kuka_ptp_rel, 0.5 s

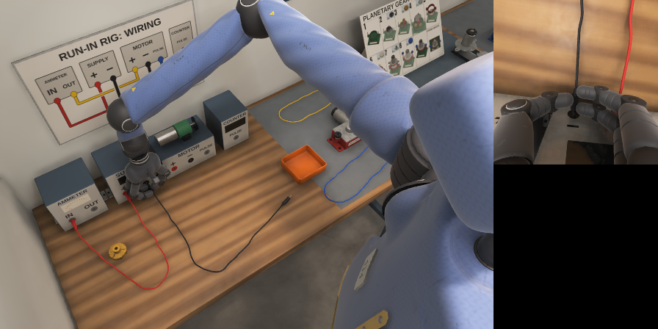R joints 91 45 -117 92 -63 -4 81, 801 -370 38, 5 -4 -100, 57 82 0, 4, tips 0 -15 159, 15 10 160, -15 12 160. Torso joints 851. Base. Camera 241 258 1142, 21 -58 -79, -95 -30 -3

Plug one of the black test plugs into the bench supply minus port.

PTP_REL {A1 -0.17, A2 -0.25, A3 0.08, A4 -1.96, A5 0.12, A6 0.80, A7 -1.49}
GRIP(0.0)
SET_thumb({thumb_x 0.0, thumb_y 2.5, thumb_z -1.6})
SET_index({index_x 0.0, index_y -2.0, index_z -1.1})
SET_middle({middle_x 0.0, middle_y -1.1, middle_z -0.5})
